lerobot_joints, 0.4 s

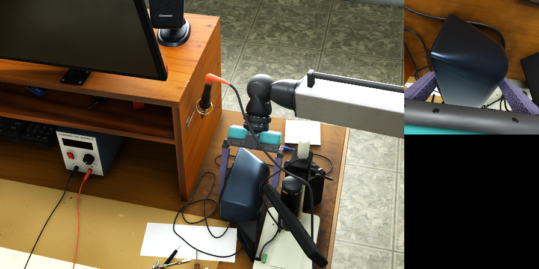R joints 57 84 322 34 -92 76, 610 -598 27, 41 40 -82, -70 71 0, 118. Torso joints 567. Camera 1164 249 1149, -34 -66 -67, -87 49 -4
{"j1.pos": 57.5, "j2.pos": 83.6, "j3.pos": 322.0, "j4.pos": 34.2, "j5.pos": -91.6, "j6.pos": 76.2, "grip.pos": 92, "t1.pos": 566.9}

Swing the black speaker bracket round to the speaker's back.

{"j1.pos": 57.5, "j2.pos": 83.6, "j3.pos": 321.4, "j4.pos": 34.2, "j5.pos": -91.5, "j6.pos": 76.2, "grip.pos": 60, "t1.pos": 566.9}
